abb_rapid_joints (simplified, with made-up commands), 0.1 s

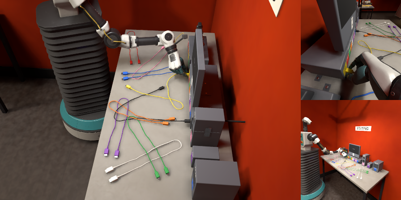R joints 27 19 62 -28 -74 130, 539 -532 39, 55 -23 -81, -46 -88 -7, 4, tips 15 35 124, 15 63 126, 7 45 62, -11 43 56, -22 42 51. Torso joints 366. Base. Camera 15 -1612 1089, 19 65 -73, 96 -28 0
MoveAbsJ [26.7,19.0,62.2,-28.2,-73.7,129.8], v10, fine, tool0;
g_MoveTo 4.4;
Set_thumb [14.5,34.7,124.1];
Set_index [15.3,63.4,125.6];
Set_middle [6.7,44.8,62.3];
Set_ring [-10.6,43.0,56.1];
Set_little [-22.0,41.6,51.0];
Set_torso [366.2];
Set_base [0.0,0.0,0.0];

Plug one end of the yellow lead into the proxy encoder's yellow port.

MoveAbsJ [25.8,19.1,64.3,-27.8,-74.8,129.4], v100, fine, tool0;
g_MoveTo 13.9;
Set_thumb [15.5,25.7,124.1];
Set_index [15.3,69.4,125.6];
Set_middle [6.8,43.8,67.3];
Set_ring [-10.6,41.0,59.1];
Set_little [-22.0,40.6,55.0];
